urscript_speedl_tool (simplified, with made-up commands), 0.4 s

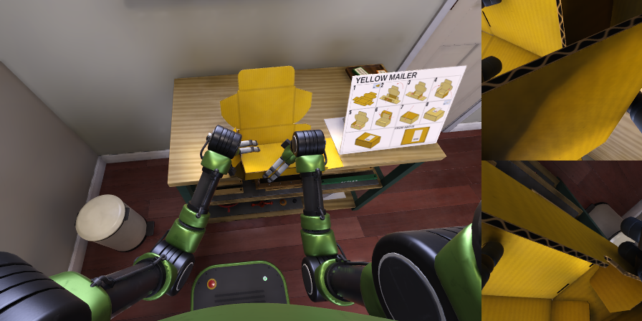R 129 722 401, -42 91 -5, -53 -29 -80, 102, tips 0 -61 145, 12 58 146, -12 58 146. L 6 682 451, 48 74 46, -85 53 3, 95, tips 0 55 145, 12 -59 147, -12 -55 147. Base. Head -5 59. Camera 759, 0 86 52, 100 0 0

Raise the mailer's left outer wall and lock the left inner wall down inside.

right: speedl(in_tool([0.002, -0.001, 0.001, 0.00, 0.01, 0.01]), a=5)
right: rq_move(41)
right: set_thumb([0.000, 0.006, 0.002])
right: set_index([0.000, 0.000, 0.000])
right: set_middle([0.000, 0.000, 0.000])
left: speedl(in_tool([-0.081, 0.031, 0.038, 0.40, 0.50, 0.33]), a=5)
left: rq_move(134)
left: set_thumb([0.000, -0.052, -0.003])
left: set_index([0.000, 0.017, 0.005])
left: set_middle([0.000, 0.035, 0.003])
set_base([0.000, 0.000, 0.000])
set_head([0.00, 0.00])
